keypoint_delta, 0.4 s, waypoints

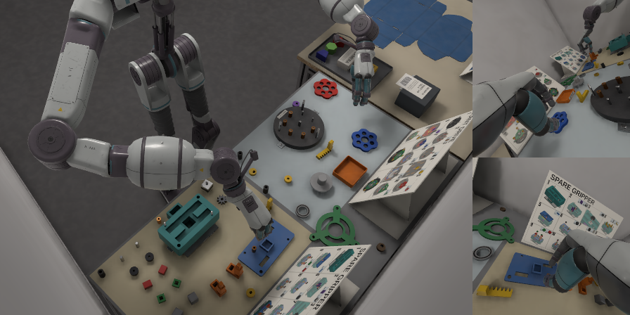R 99 1288 610, 7 100 1, 57 -3 -82, 13, tips 21 35 154, 23 81 155, 9 55 93. L 470 1280 1120, -1 88 -48, 1 48 88, 30, tips 21 -33 153, 30 -83 155, 6 -83 155. Base. Camera 2249, 2 83 56, 100 -3 0

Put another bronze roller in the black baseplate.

R491542466493500488487500496t500500500i500500500m500500500 L500500499501502505500499497t500501500i500500500m500501499 B500500500
